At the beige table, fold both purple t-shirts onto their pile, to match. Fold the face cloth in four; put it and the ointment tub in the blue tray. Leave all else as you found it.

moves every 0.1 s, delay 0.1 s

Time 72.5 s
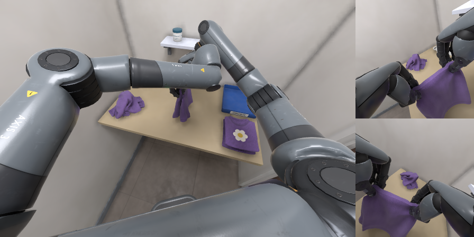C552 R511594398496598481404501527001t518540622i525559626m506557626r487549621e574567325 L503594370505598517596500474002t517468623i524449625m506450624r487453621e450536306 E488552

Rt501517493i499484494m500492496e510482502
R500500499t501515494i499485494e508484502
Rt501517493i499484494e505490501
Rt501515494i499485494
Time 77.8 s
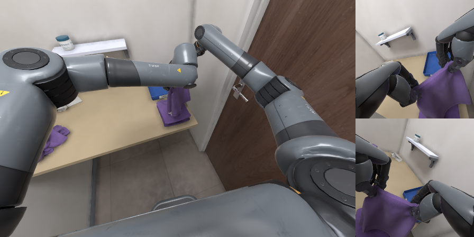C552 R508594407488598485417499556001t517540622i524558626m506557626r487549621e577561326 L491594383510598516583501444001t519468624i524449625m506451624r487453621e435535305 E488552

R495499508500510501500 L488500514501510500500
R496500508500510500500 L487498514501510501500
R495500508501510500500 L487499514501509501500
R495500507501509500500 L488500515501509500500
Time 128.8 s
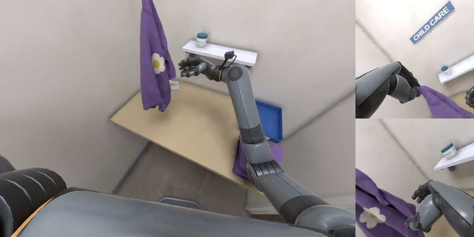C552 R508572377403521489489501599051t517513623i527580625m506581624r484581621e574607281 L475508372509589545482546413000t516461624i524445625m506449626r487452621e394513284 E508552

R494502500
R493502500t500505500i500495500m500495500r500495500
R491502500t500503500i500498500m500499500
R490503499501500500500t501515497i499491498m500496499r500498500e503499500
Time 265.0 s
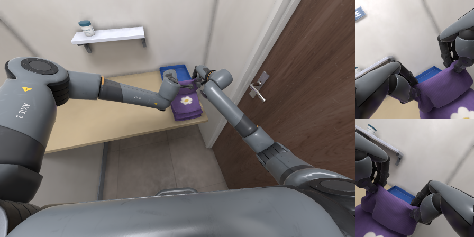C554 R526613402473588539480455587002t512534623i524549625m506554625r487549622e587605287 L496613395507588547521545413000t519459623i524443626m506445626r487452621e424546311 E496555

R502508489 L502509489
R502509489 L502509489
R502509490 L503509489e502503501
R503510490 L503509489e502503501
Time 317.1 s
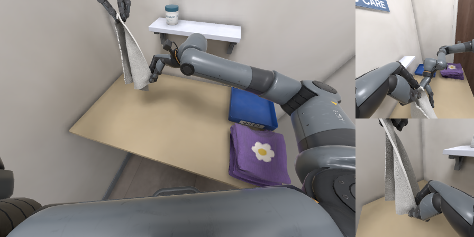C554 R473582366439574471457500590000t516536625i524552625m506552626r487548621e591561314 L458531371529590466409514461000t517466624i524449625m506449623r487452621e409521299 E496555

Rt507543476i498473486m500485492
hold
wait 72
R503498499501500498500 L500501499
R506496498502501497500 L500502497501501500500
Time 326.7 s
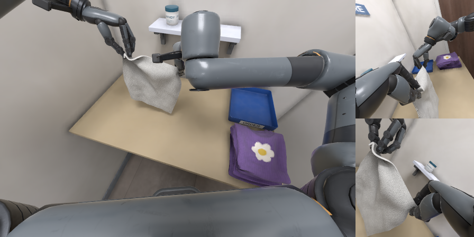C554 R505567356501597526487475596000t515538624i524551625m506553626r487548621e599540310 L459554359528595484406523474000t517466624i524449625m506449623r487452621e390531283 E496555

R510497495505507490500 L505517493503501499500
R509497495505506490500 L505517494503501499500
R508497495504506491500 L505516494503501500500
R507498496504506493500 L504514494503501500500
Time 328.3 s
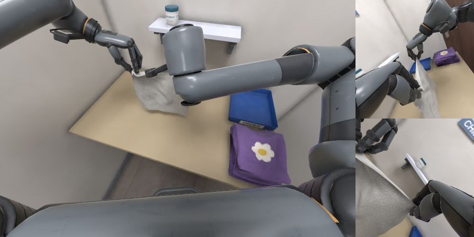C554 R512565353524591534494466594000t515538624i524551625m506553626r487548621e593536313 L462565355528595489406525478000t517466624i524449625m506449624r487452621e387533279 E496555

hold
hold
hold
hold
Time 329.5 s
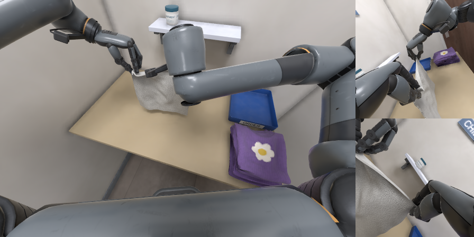C554 R512565353524591534494466594000t515538624i524551625m506553626r487548621e593536313 L462565355528595489406525478000t517466624i524449625m506449624r487452621e387533279 E496555

hold
hold
hold
hold
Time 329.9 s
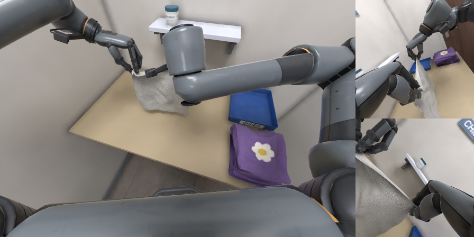C554 R512565353524591534494466594000t515538624i524551625m506553626r487548621e593536313 L462565355528595489406525478000t517466624i524449625m506449624r487452621e387533279 E496555

hold
hold
hold
hold
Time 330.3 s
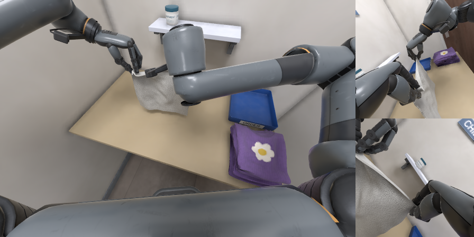C554 R512565353524591534494466594000t515538624i524551625m506553626r487548621e593536313 L462565355528595489406525478000t517466624i524449625m506449624r487452621e387533279 E496555

hold
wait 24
R500502500 L500503501
R500504501 L500508502
R500508503 L500513503
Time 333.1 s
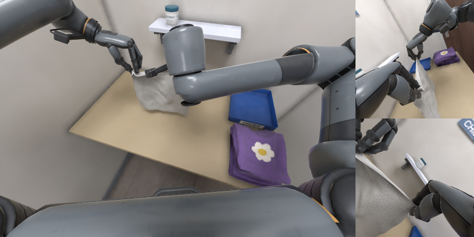C554 R512565354524591534494466594000t515538624i524551625m506553626r487548621e593536314 L462566355528595489406526478000t517466624i524449625m506449624r487452621e387533280 E496555

R500511505499500500500 L500517505i498527486
R500513507498500501500 L500520507
R500514508 L500521508
R500514510499500500500 L500520510501499500500
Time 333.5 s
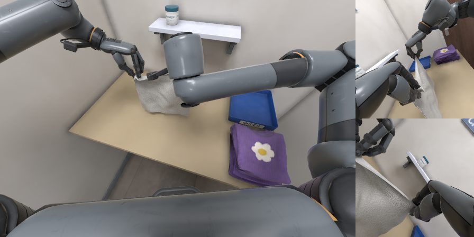C554 R512570356524592532495468595000t515538624i524551625m506553626r487548621e593539314 L462573358528595489406526478000t517466624i524449625m506449624r487452621e388537282 E496555

R500514512498500500500e500504501 L500518512
R501515514497500500500e500501500 L500518514500500500500
R501515516498500500500e501503500 L500516517
R501515519498500500500 L501516519e511509515
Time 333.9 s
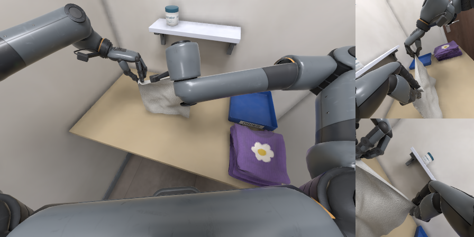C554 R512576361524592530495471595000t515538624i524551625m506553626r487548621e593540314 L462581363529595489406526477000t517466624i524449625m506449624r487452621e389540285 E496555

R501514521497500500500 L501514520e512505515
R501515521497500500500 L501514520
R501516520498500500500 L501514520
R501515519498500501500 L501514519
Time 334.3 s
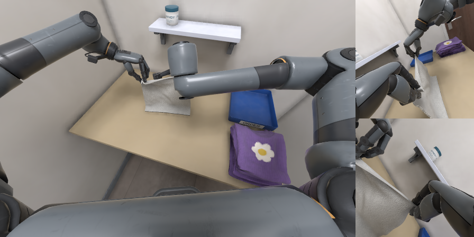C554 R512583370525593525495475597000t515538624i524551625m506553626r487548621e591543315 L463588372529595489406526478000t517466624i524449625m506449624r487452621e396544294 E496555

R501515519498499501500 L501514519
R501515519498499500500 L501515518
R501515518498500500500 L501514518
R500515518498500500500 L501514519
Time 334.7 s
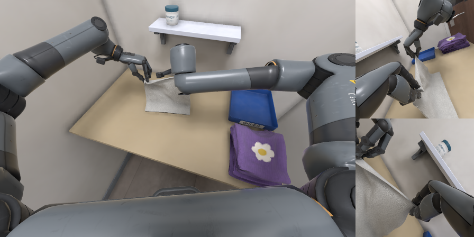C554 R512590378525594522494478597000t515538624i524551625m506553626r487548621e589546316 L463594380529595489406526478000t517466624i524449625m506449624r487452621e403549300 E496555

R500515518498500500500 L501514518
R501513517 L501513516
R501511514499500500500 L500511514
R500508510 L500508511
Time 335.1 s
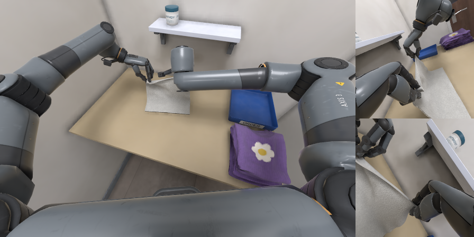C555 R513596386525595520494481598000t515538624i524551625m506553626r487548621e587549317 L463600387529595489406526478000t517466624i524449625m506449624r487452621e412552305 E496555

R500506507499500500500 L500505507
R501503504 L500502504
hold
hold
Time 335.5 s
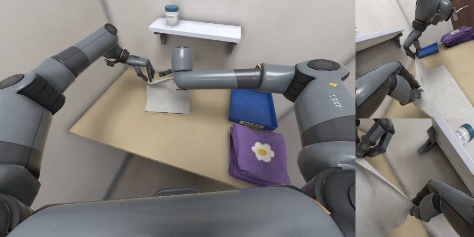C555 R513599388525595518494483598000t515538624i524551625m506553626r487548621e586550318 L463602390529595489406526477000t517466624i524449625m506449624r487452621e415553307 E496555

hold
hold
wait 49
R500502498 L500502499
R500505497501500500500 L501504498501501500500
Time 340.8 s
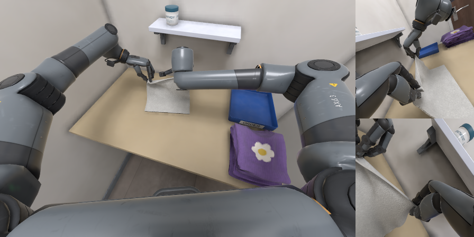C554 R513599388525595519494482598000t515539624i524551625m506553626r487548621e586550318 L463603390529595489406526478000t517466624i524449625m506449624r487452621e415553307 E496555

R500509495502501501500 L501506496502502501500
R500511493503501501500 L500507495502502501500e495499498
R500512490503501500500e502503499 L500509493503502501500
R500513489503501500500 L501509492503503502500
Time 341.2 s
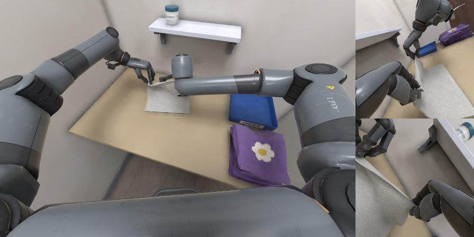C555 R513603385525594522495479598000t515539624i524551625m506553626r487548621e587552317 L463606388527596492405525481000t517466624i524449625m506449624r487452621e412553305 E496555

R500512487503501501500 L500509490503503502500
R501512485503501501500 L500508488503503501500
R501511484503501501500 L499507486503503501500
R500510484503501501500 L500506486503503501500
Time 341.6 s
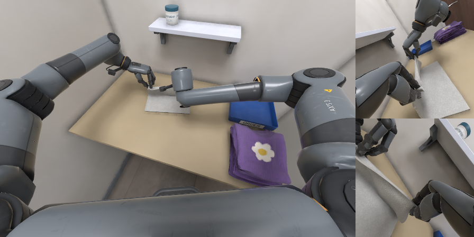C555 R513608379524594526497474597000t515539624i524551625m506553627r487548621e589555316 L463609384524597495404524486000t517466624i524449625m506449624r487452621e407554302 E496555

R500510484503501500500 L499507486503502501500
R501510484503501500500 L499508486503502501500
R500511484503500501500 L500509485502503501500
R500511485503500501500 L500510485502503501500
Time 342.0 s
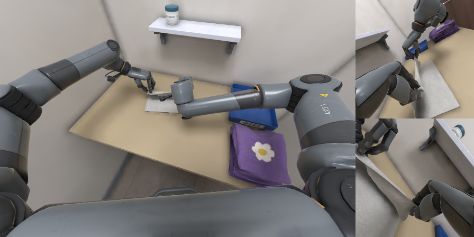C554 R513612373523592530498469595000t515539624i524551625m506553627r487548621e590558315 L463613378523597498403522490000t517466624i524449625m506449624r487452621e401555298 E496555

R501512484502501501500e502505498 L500510486503502501500e490498491
R501511485502501501500 L500511486502502501500
R500512486502500501500 L499512487502502501500
R500513487502500501500 L499513488501502500500
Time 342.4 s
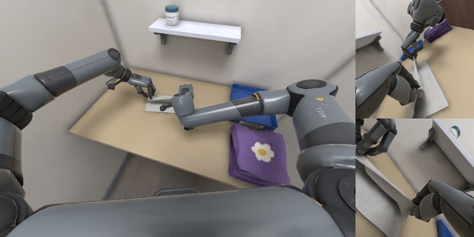C554 R513618366522592533499466594000t515539624i524551625m506553627r487548621e591562314 L463618372521598501402521494000t517466624i524449625m506449624r487452621e397555294 E496555

R500512490503500501500 L499513490500503500500
R500512492 L500511492
R500509494501500501500 L500509494500502500500
R501506495501500501500 L499506496
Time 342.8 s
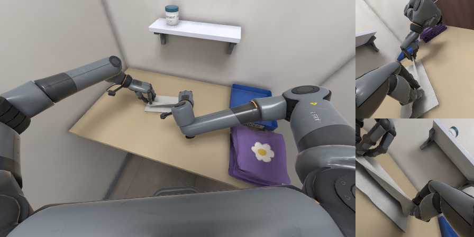C554 R513623363521591536500463593000t515539624i524551625m506553627r487548621e591565313 L463623368521598500402521497000t517466624i524449625m506449624r487452621e396558293 E496555

R501504497 L499503498
hold
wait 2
R500499500
hold
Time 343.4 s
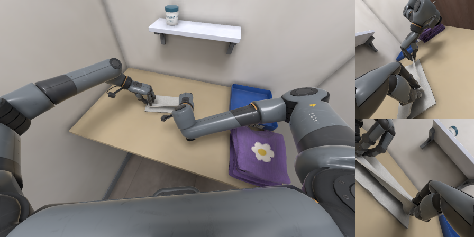C554 R513624362520591537500463593000t515539624i524551625m506553627r487548621e591566313 L463624368521598500402521498000t517466624i524449625m506449624r487452621e396558292 E496555

hold
hold
R500500500
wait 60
R500497502 L500497501
R500493504 L500495502
R501489506500500499500 L501492504500499501500
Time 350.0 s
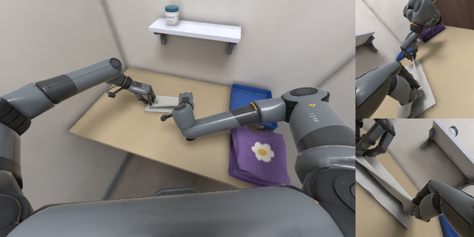C554 R513623363520591537500463593000t515539624i524551625m506553627r487548621e591565313 L463623368521598500402521498000t516466624i524449625m506449624r487452621e396558293 E496555

R501487508499500499500e500489503 L501490506
R501485511499500499500 L501488508499498500500
R500483514499500499500 L500487509
R500483515499500499500 L501487510499498500500
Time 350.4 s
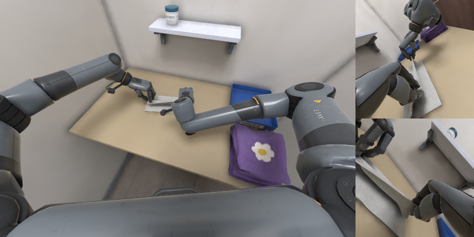C554 R513618366521591536499464593000t515539624i524551625m506553627r487548621e591562314 L463619370521598500402521496000t516466624i524450625m506449624r487452621e397556294 E496555

R501485515 L501488510e505493505
R501486516499500500500 L501488510500499500500e505493505
R501487517 L500489511500498500500e507495508
R501487518 L501490512499498500500
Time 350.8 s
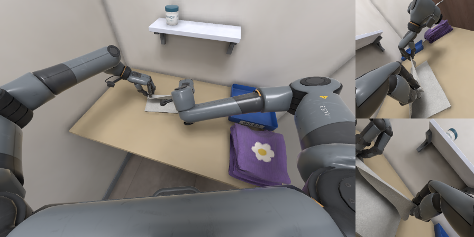C554 R513611373522591534499465594000t515539624i524551625m506553627r487548621e591558315 L463614375521598500402521493000t516466624i524450625m506449624r487452621e399554296 E496555

R501488519 L501490513498499500500
R501489520 L501490514498499499500
R501492520500500500500e494492504 L501493514
R501497522501500500500 L500496514499498500500
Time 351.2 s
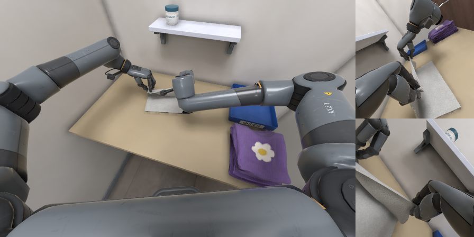C554 R514606381522592534499466594000t515539624i524551625m506553627r487548621e590556315 L464609380522598498403522491000t516466624i524450625m506449624r487452621e403553300 E496555

R500502521502500500500 L500499513500498500500
R500506514503500500500 L501502509
R500506506503500500500 L500502503
R500504492503500500500 L499503496
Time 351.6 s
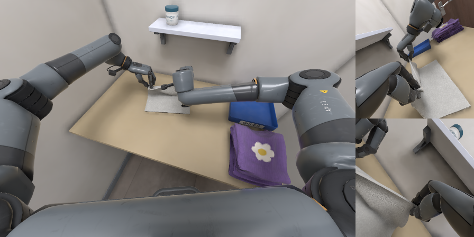C555 R514607390523590536499463593000t515539624i524551625m506553627r487548621e587556317 L464609385523597498403522488000t516466624i524450625m506449624r487452621e408554303 E496555

R499502480503500500500 L498504490501500500500
R500502474503500500500 L499505486502501500500
R500504475e505503497 L499505486
R500506478e503502498 L500507486502501501500
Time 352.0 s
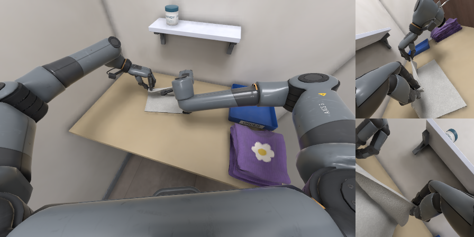C554 R514608382522589540499459591000t515539624i524551625m506553627r487548621e590558315 L464611381522597499403522490000t516466624i524450625m506448624r487452621e403554300 E496555

R500508480e503503498 L499509486502502502500
R500509480500500500500 L499509486
R500510480 L499510486501502501500
R500512482 L499511487
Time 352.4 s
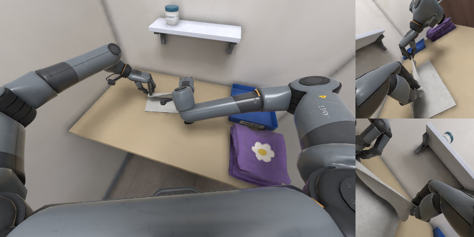C554 R514611374522589540499459591000t515539624i524551625m506553627r487548621e591559314 L463614376521598501403521492000t516466624i524450625m506448624r487452621e400554296 E496555

R500514483500500501500 L499512488500502500500e495502495
R500516484 L499512489500503500500e496500496
R500516486500499501500 L499513489500503500500
R500515488 L499512491500502500500
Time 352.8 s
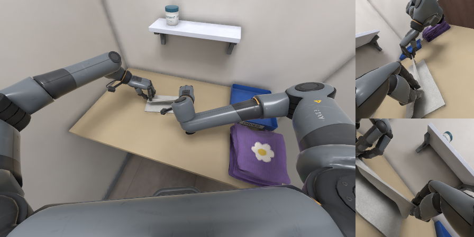C554 R513618366521589540499459591000t515539624i524551625m506553627r487548621e591564313 L463620370520598501402520495000t516466624i524450625m506448624r487452621e397556293 E496555

R500513490 L499510493500501500500
R499511492e497504500 L499507495500501500500
R500508495e498502500 L499506496
Re499500500 L500503498500501500500
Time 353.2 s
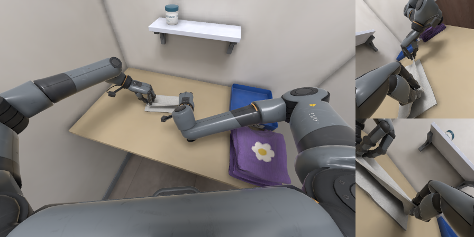C554 R513623362521589540499459591000t515539624i524551625m506553627r487548621e591566313 L463623368521598501402521497000t516466624i524450625m506448624r487452621e396557293 E496555

hold
hold
L500500500
hold
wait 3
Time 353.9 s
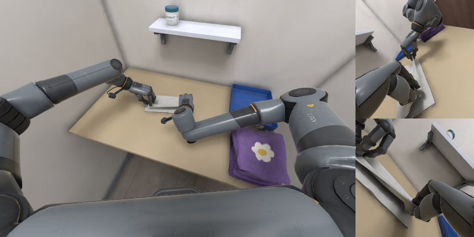C554 R513624361521589540499459591000t515539624i524551625m506553627r487548621e591566313 L463625367521598500402521498000t516466624i524450625m506448624r487452621e396557293 E496555

hold
hold
hold
hold
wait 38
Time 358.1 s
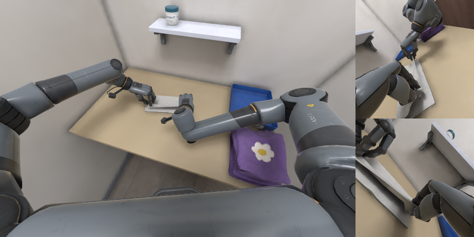C554 R513624361521589540499459591000t515539624i524551625m506553627r487548621e591566313 L463625367521598500402521498000t516465624i524450625m506448624r487452621e396557293 E496555

hold
hold
hold
hold
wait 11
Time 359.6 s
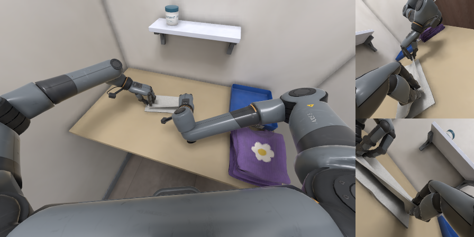C554 R513624361521589540499459591000t515539624i524551625m506553627r487548621e591566313 L463625367521598500402521498000t516465624i524450625m506448624r487452621e396557293 E496555

hold
hold
hold
hold
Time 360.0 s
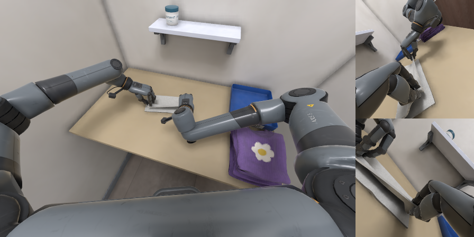C554 R513624361521589540499459591000t515539624i524551625m506553627r487548621e591566313 L463625367521598500402521498000t516465624i524450625m506448624r487452621e396557293 E496555

hold
hold
hold
hold
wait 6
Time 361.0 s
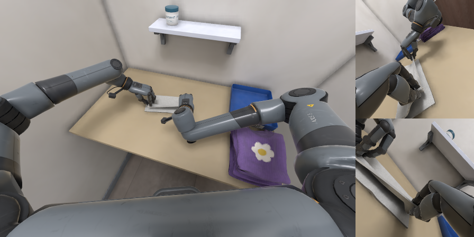C554 R513624361521589540499459591000t515539624i524551625m506553627r487548621e591566313 L463625367521598500402521498000t516465624i524450625m506448624r487452621e396557293 E496555

hold
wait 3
R501502497501500501500 L500502499500500501500
R501505495502500502500 L499504499500501502500
R501506494502500502500 L499504498
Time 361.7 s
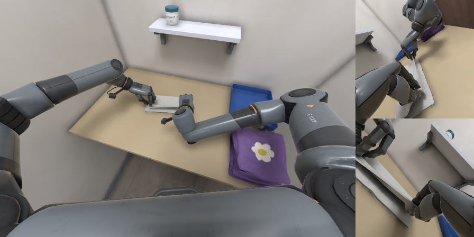C554 R513625360519589542499458591000t515539624i524551625m506553627r487548621e591567312 L463626367519598500402519498000t516465624i524450625m506448624r487452621e396558293 E496555

R501505494502500501500 L499504498500501501500
R501506494502499501500 L499505498500501502500
R501505495502499502500 L499505499
R501503497
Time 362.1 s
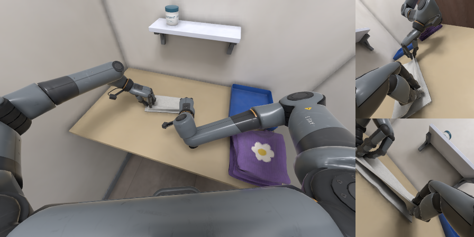C554 R514627358518588544499456590000t515539624i524551625m506553627r487548621e592569311 L463627366518598500402518499000t515465624i524450625m506448624r487452621e397558293 E496555

hold
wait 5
Lt507459479
R501499499t506534482i498479490m500489493r500503501 Lt506465483i498520490m500506496r500496500
Rt503511495i500503500m500504497r499512501 L499499500t503488495i500499499m500491500r499485502
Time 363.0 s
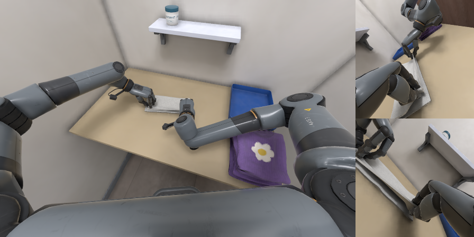C554 R514628358517588544500455589000t515539624i524551625m506554627r487548621e592570311 L463628366518598500402518499000t515465624i524450625m506448624r487451621e397558293 E496555

R501499499t502484500i502521500m500522500r498522501 Lt501515500i502475501m500480501r498476501
R501499499t501475501i502525500m500523499r498523500 L499498500t501524500i502474500m500477501r498475500
R500498499t501473501i502523499m500519499r499514499 L499498499t501528500i502478498m500482500r499485499
R500498499t500487500i501511499m500507499r499510499 Lt500513500i501488498m500489500r499490499
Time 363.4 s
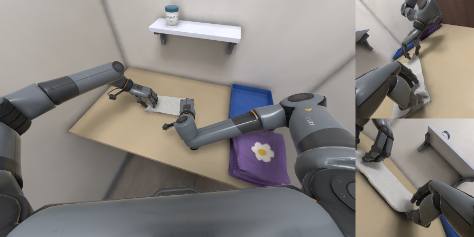C554 R514627357517588544500455589041t517518624i526575625m506577625r485573622e592569311 L462627366517598500402517499044t517485624i526424625m506424624r485424622e396558293 E496555

R500499498 L499499500t500503500i500495499
R500499498
R500499499500500499500t500501500 L499498500
R500499499r500501500
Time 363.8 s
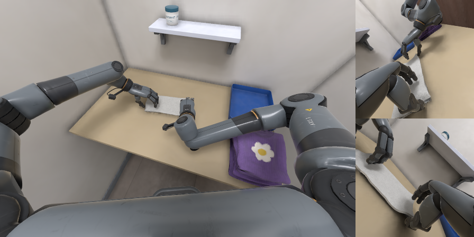C554 R514627357517588544500455589048t517515624i526579625m506579625r485578621e592569311 L462627366517598500402517499052t517488623i527419624m506419624r484419621e396558292 E496555

R500499498
R500498498 L499499500
hold
R500499499 L499498500
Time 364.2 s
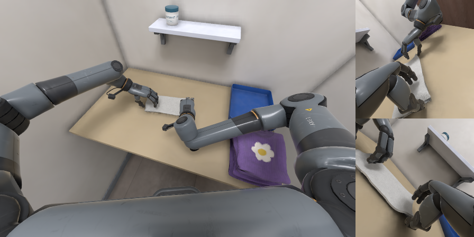C554 R514626356517588544499455589047t517515624i526579625m506579625r485579621e593569311 L461626366517598500402517499052t517488624i527419624m506419624r484419621e396557292 E496555

R500499498
hold
hold
hold
R501496499499499502500t500497500i500502500m500502500r500503500 L499495500501500501500
